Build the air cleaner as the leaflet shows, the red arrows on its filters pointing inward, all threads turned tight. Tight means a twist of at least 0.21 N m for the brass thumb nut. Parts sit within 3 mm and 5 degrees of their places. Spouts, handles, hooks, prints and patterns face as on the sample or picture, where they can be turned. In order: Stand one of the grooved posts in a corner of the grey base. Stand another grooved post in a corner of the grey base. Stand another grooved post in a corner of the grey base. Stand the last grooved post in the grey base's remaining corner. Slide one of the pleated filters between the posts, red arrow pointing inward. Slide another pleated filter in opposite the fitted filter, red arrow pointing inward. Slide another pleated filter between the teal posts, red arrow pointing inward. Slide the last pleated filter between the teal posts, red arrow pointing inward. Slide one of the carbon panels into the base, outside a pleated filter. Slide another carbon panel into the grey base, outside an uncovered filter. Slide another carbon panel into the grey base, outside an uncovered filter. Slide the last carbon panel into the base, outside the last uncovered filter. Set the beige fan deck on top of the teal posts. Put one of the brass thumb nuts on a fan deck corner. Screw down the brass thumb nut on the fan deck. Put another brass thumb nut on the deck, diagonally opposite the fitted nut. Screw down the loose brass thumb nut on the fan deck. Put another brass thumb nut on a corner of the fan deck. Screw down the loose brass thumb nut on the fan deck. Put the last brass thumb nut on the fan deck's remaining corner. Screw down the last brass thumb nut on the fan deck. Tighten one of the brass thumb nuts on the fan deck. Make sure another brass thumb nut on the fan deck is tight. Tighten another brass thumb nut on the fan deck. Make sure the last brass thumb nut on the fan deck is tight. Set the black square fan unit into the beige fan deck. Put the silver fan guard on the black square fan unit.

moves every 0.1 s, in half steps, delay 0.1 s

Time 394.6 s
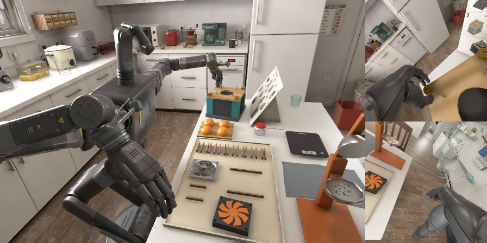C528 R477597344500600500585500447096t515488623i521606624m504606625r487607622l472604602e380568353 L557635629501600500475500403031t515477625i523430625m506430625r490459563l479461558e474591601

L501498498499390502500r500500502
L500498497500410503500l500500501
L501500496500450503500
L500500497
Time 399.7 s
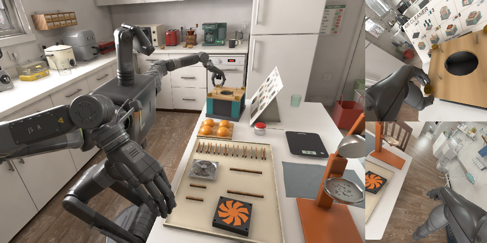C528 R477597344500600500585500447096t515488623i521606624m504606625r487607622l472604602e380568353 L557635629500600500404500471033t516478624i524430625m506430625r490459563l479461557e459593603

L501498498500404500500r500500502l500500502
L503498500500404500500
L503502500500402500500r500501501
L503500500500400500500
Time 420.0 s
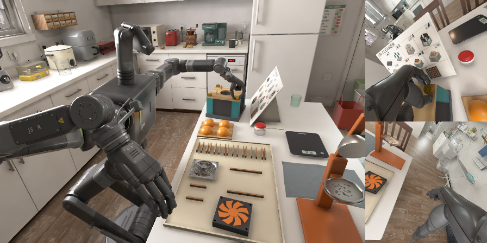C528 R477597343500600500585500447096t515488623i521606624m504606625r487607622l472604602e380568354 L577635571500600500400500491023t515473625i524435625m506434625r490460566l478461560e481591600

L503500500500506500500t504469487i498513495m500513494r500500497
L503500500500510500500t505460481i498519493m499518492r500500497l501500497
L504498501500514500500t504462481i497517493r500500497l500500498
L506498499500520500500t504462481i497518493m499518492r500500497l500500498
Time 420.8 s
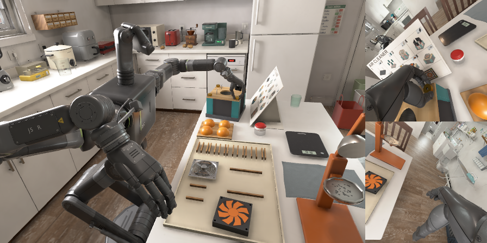C528 R477597343500600500585500447096t515488623i521606624m504606625r487607622l472604602e380568354 L577636571499600500401500516016t520469624i524437624m504439623r490460559l479460554e480591600

L504498498500526500500
L504498498500526500500t498461481i497519493l500500498
L504498498500526500500t496462481m502514494r499499499l500499498
L502498497501524498500
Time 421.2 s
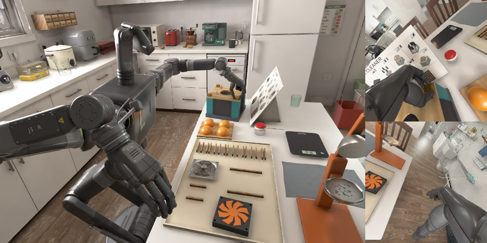C528 R477597344500600500585500447096t515488623i521606624m504606625r487607622l472604602e380568354 L577635571499600500405499531016t522469624i523436625m504439623r490459557l479459552e481591600

L502498497501518498500t493462480i498520492r500498499
hold
Lt490463481m500513493
hold
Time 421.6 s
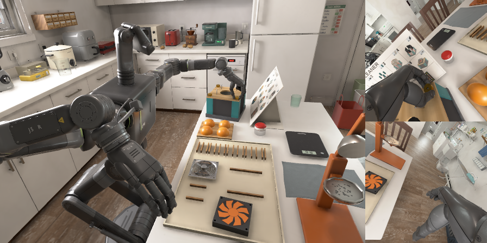C528 R477597344500600500585500447096t515488623i521606624m504606625r487607622l472604602e380568354 L577635571500600501407500537016t523469623i523436625m505439624r490457556l478458551e481591600

Lt489463481
L501500498500500500500
Lt488463481
hold
hold
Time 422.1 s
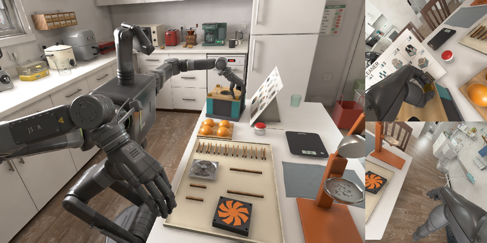C528 R477597343500600500585500447096t515488623i521606624m504606625r487607622l472604602e380568354 L577635571500600500407500536016t523469624i523436625m505439624r490457556l478458551e481591600

hold
Lt493476491i499512496m500508496
Lt498496499i500502499m500502499
L502498497t500501500i500499500m500499500
Lt499501500i500499500m500499500
Lt499501500i500499500m500498500
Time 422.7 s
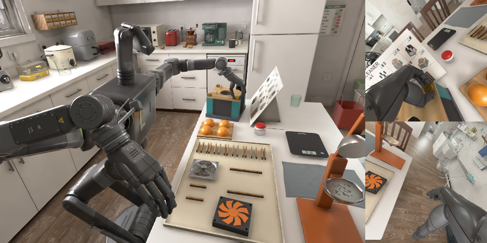C528 R477597344500600500585500447096t515488623i521606624m504606625r487607622l472604602e380568354 L577635571500600501407500537021t524471624i523434625m505437624r490457556l478458551e481591600

Lt499502500i500498500m500497500
Lt496507500i500493500m501492500r500501502l500501502
Lt493508500i500494500m501491501r500501504l500501503
Lt494505500i500497500m501494501r500503505l501503504
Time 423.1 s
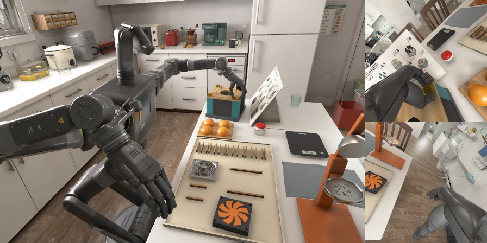C528 R477597343500600500585500447096t515488623i521606624m504606625r487607622l472604602e380568354 L577635571500600501407500537033t520477624i523428625m505430624r490458558l478459552e481591600

Lt496501500r500501506l501501505
Lt498500500i501501500
Lr500499503l500500503
Lt499500500r500500502
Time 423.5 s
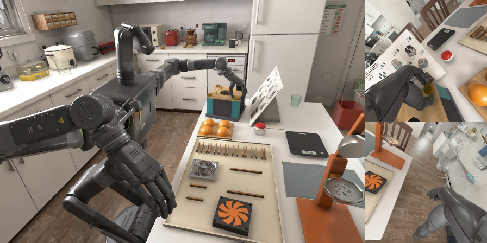C528 R477597343500600500585500447096t515488623i521606624m504606625r487607622l472604602e380568354 L577635571500600501407500537035t516479624i524429625m506428625r490459565l479461558e481591600

Ll500500502
L503490500r500501501
L502468501l500500501
L493446502
L471434511
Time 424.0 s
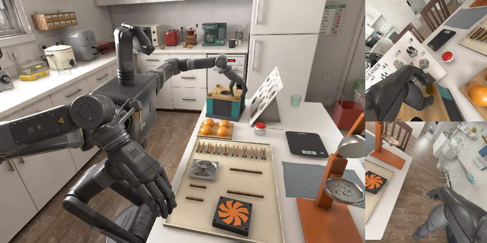C528 R477597343500600500585500447096t515488623i521606624m504606625r487607622l472604602e380568354 L576628572500600500407500537035t515479624i524429625m506428625r490460566l479461559e481591600

L448440525500502500500
L423460537500504500500
L409482546499504502500
L402498548499504502500
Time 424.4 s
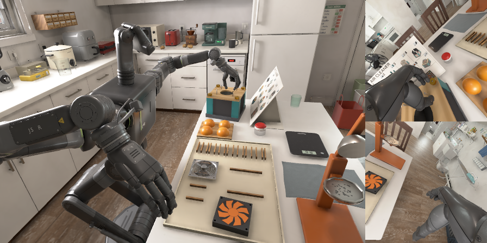C528 R477597343500600500585500447096t515488623i521606624m504606625r487607622l472604602e380568354 L563621578500600500408500539035t515479624i524429625m506428625r490460566l478461559e467589603

L403506546499504502500e397494506
L404514545499506502500e399500500
L418526540e412504495
L438544531
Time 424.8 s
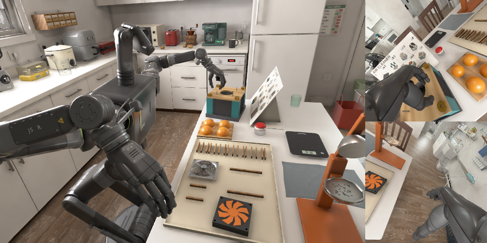C528 R477597343500600500585500447096t515488623i521606624m504606625r487607622l472604602e380568353 L543624588500600500409500542035t515479624i524429625m506428625r490460566l478461559e447588603

L464556517
L487552507
L499536502
L501518498
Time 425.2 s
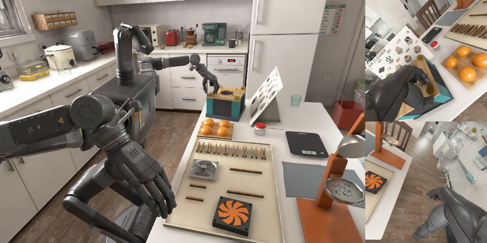C528 R477597343500600500585500447096t515488623i521606624m504606625r487607622l472604602e380568353 L539635590500600499409500542035t515479624i524429625m506428625r490460566l478461559e441588602

L501504498
hold
hold
hold
L500500497502502501500t500496500i500503500m500504500
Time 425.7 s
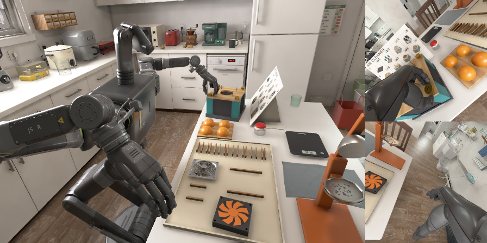C528 R477597343500600500585500447096t515488623i521606624m504606625r487607622l472604602e380568353 L538635590500600500409500542035t515479624i524429625m506428625r490460566l478461559e441588602

L498502496t500491500i500509500m500510500
L499502494500502500500t500489500i500511500m500511500
L500500497500504500500t500497500i499501500m500502500
L501498498500506500500t501484495i498505498m500506496r500499498l500500498
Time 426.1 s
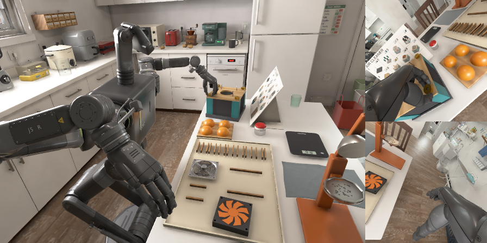C528 R477597343500600500585500447096t515488623i521606624m504606625r487607622l472604602e380568353 L538635590500600500410500544022t515472624i524435625m506435626r490460566l478461559e441588602

L501500498500510500500t503469487i498513495m500514493r500500497
L501498498500516500500t505462481i498519492m499519490l501500497
L502498497500522500500t504464482r500500497
L504498495500524500500t503463482i496520493m499521491r500500497l501499498
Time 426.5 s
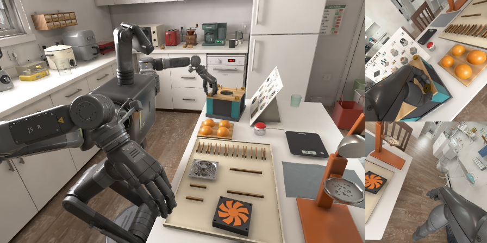C528 R477597344500600500585500447096t515488623i521606624m504606625r487607622l472604602e380568353 L538635590500600500416500554017t517468623i525437624m504436624r491460562l479461556e443589602

L502496497500524500500l501499498
L502496497500524500500m501518492r500500497l500500498
L502498497500526500500t501463481i498520492m502518491l500500498
L502498497500526500500
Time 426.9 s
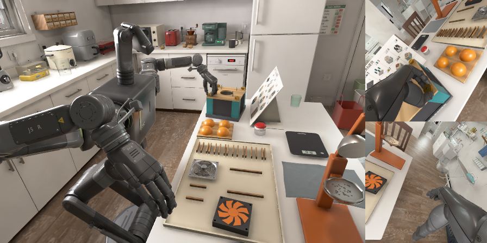C528 R477597344500600500585500447096t515488623i521606624m504606625r487607622l472604602e380568353 L538635590500600500427500568016t519469624i523437625m504438625r491460559l479460554e446590603

L502498497500526500500t499463481r499499498l500499498
L502498497500524500500
L502498497500524500500
L502498497500516500500t497464482m501517492r500499499l500499499
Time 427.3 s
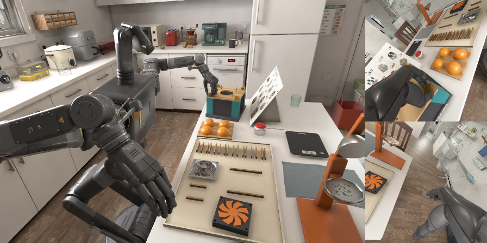C528 R477597344500600500585500447096t515488623i521606624m504606625r487607622l472604602e380568353 L538635590500600500438500578016t520469624i523437625m504438624r490459557l479459552e450590603

hold
hold
Lt495465483i498518493m501516492r500498499
hold
